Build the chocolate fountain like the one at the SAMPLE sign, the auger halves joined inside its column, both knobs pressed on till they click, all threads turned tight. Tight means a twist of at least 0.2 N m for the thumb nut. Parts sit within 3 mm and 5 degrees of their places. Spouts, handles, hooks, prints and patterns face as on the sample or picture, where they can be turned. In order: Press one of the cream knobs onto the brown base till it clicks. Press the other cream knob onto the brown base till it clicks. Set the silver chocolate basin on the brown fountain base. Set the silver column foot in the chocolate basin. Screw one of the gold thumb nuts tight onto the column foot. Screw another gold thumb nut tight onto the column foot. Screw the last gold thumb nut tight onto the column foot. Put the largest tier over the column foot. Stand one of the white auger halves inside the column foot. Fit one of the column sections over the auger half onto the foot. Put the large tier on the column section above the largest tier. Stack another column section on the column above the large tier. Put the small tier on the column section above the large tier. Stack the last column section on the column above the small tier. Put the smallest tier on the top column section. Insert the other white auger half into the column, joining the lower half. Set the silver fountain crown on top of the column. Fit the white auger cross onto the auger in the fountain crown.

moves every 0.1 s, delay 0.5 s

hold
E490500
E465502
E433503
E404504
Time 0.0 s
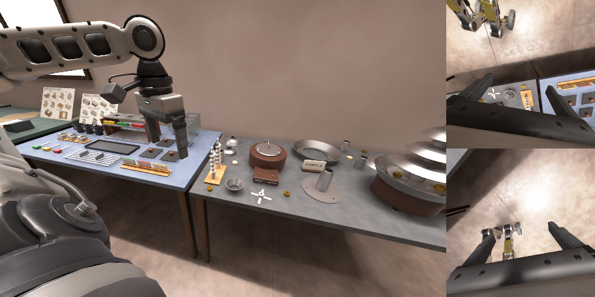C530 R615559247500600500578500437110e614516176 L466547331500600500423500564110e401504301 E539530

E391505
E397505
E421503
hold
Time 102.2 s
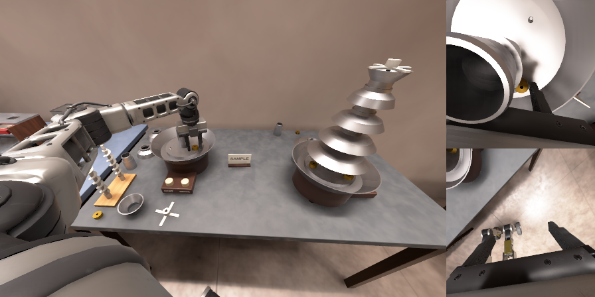C538 R611556264500600500586500448110e620513193 L469600378500600500593500536040e419544326 E531538

L476461486506499503500e476488486
L465467485507498503500
L458474487507498503500
L453481493507498503500
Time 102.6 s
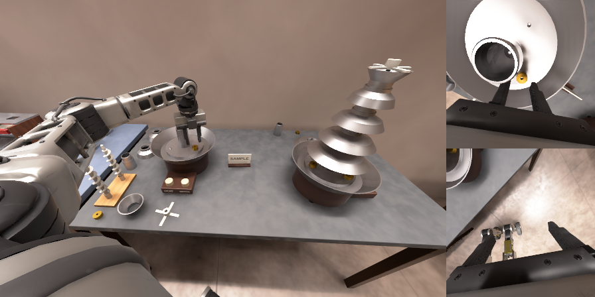C538 R611556264500600500586500448110e620513193 L468587378499600502593500537054e418539325 E531538

L450486500508498503500
L449490507508498504500
L449493512507498504500
L450496517507498504500
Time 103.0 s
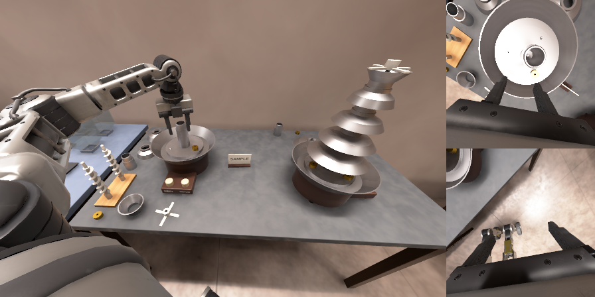C538 R611557264500600500586500449110e620513193 L451571371494599514592500539055e405534317 E531538

L450498521508498504500
L452499525508498504500
L454499527507498504500
L455499529507498503500
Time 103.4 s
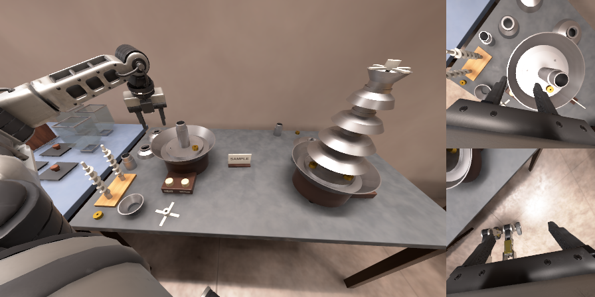C538 R611557264500600500586500448110e620513193 L431567374489596524591500542055e394532305 E531538

L457499528507498503500
L465500524506498503500
L475500518504499502500
L487499510
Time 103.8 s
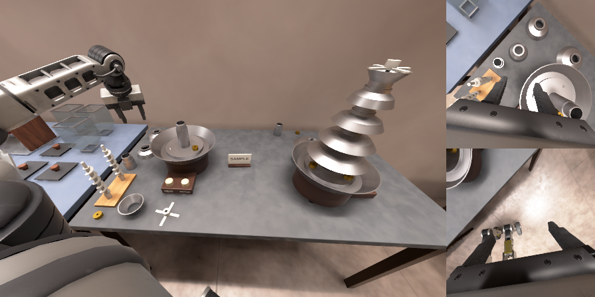C538 R611557264500600500586500448110e620513193 L409566384483592534590500544055e391532301 E531538

L497499503501500501500
hold
hold
L500501500
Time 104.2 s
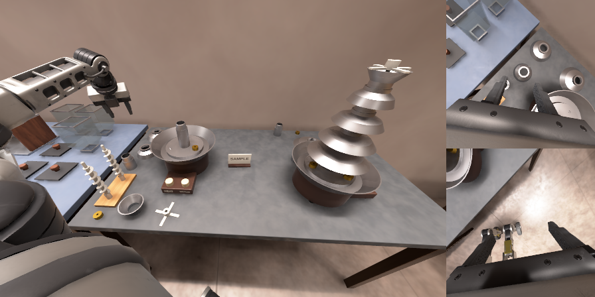C538 R611557264500600500586500448110e620513193 L393566395478589541588500547055e392532302 E531538

R500505500e500506500 L500506500e500507500
R500513500e500514500 L500513500e500515500
R500520500e500520500 L500520500e500520500
R500523500e500522500 L500523500e500521500
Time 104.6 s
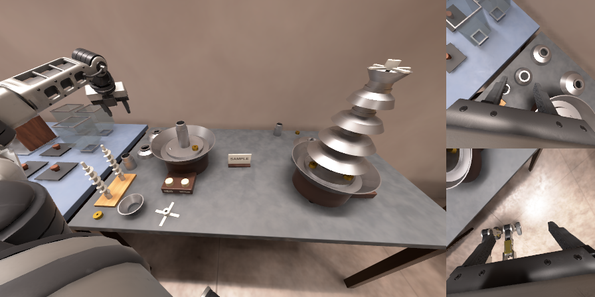C538 R611557264500600500586500448110e620513193 L393566395478588542589500546055e392532303 E531538

R500523500e500522500 L500522500e500521500
R500518500e500520500 L500518500e500520500
R500510500e500513500 L500511500e500514500
hold
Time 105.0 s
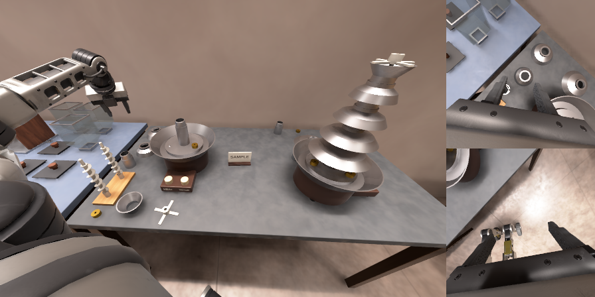C538 R611557264500600500586500449110e620512193 L393566395478588541589500547055e392531303 E531538

hold
hold
hold
L500500500
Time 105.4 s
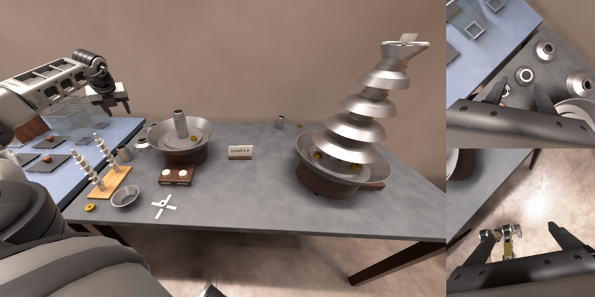C538 R611556264500600500586500448110e620513193 L392566395478588542589500547055e392532303 E531538

B501500498
B503500491
B507500482
B511500472
R501501500 L502500501 B514499463
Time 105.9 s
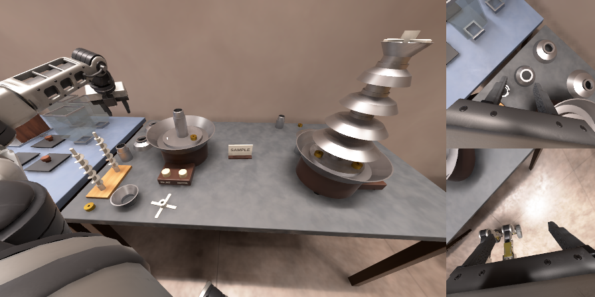C538 R611556264500600500586500449110e620513193 L393566395478588541588500547055e392532303 E531538

B517499455
B520499447
R500500500 L501501501 B523499440
B526499435
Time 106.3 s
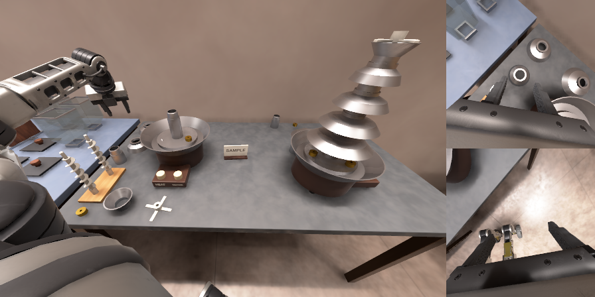C538 R611556264500600500586500448110e620513194 L393566395478588542589500547055e391532300 E531538

R501500499 B527498430
L500500500 B528498426
B529498423
B530498422
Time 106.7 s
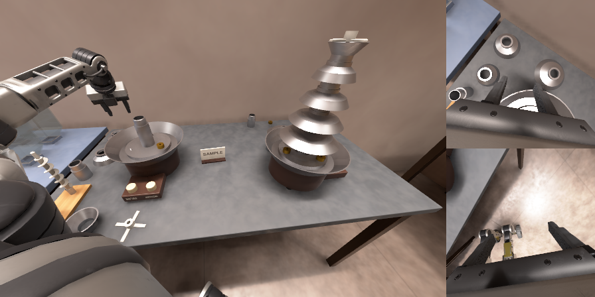C538 R611556264500600500586500448110e620513193 L393566395478588542589500547055e393532303 E531538

B530498421
B530498422
B529498424
B528498427
